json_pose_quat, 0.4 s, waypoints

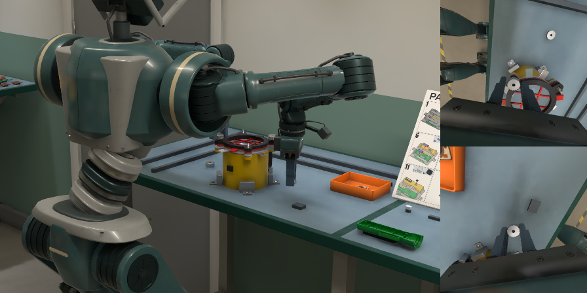R 399 -216 55, 0 0 -100, -88 -47 0, 24. L 374 5 143, 0 0 -100, 100 -9 0, 32. Base. Camera -1089 -1207 659, 74 61 -28, 64 -77 1
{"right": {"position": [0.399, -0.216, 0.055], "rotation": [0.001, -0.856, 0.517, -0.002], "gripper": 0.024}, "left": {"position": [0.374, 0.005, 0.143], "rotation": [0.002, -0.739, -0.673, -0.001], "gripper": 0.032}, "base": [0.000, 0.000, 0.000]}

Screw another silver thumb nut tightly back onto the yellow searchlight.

{"right": {"position": [0.399, -0.216, 0.084], "rotation": [0.002, -0.984, 0.176, -0.001], "gripper": 0.000}, "left": {"rotation": [-0.001, -0.329, -0.944, -0.002]}}
